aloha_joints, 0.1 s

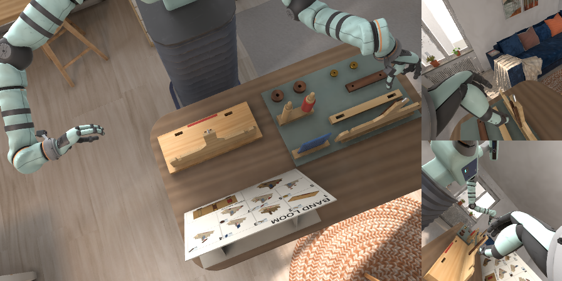R joints 35 75 -54 57 -53 123 21, 380 -410 252, -1 71 -70, 0 70 71, 30, tips 12 18 104, 18 61 105, 3 61 105. L joints 41 19 17 81 10 -110 112, 587 460 272, 42 4 -91, -4 -100 -6, 44, tips 13 -1 104, 13 -78 105, 5 -36 62. Torso joints 364. Base. Camera 822 -116 1117, -32 2 -95, 36 93 -10
[0.716, 0.328, 0.290, 1.416, 0.172, -1.924, 1.957, 0.54, 0.013, -0.001, 0.104, 0.013, -0.078, 0.105, 0.005, -0.036, 0.062, 0.604, 1.311, -0.942, 1.003, -0.917, 2.152, 0.372, 0.38, 0.012, 0.018, 0.104, 0.018, 0.061, 0.105, 0.003, 0.061, 0.105, 0.364, 0.000, 0.000, 0.000]

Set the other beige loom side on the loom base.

[0.737, 0.339, 0.307, 1.310, 0.166, -1.859, 1.986, 0.55, 0.013, 0.000, 0.104, 0.013, -0.078, 0.105, 0.005, -0.037, 0.062, 0.603, 1.312, -0.942, 1.005, -0.917, 2.152, 0.372, 0.38, 0.013, 0.018, 0.104, 0.018, 0.061, 0.105, 0.003, 0.061, 0.105, 0.364, 0.000, 0.000, 0.000]
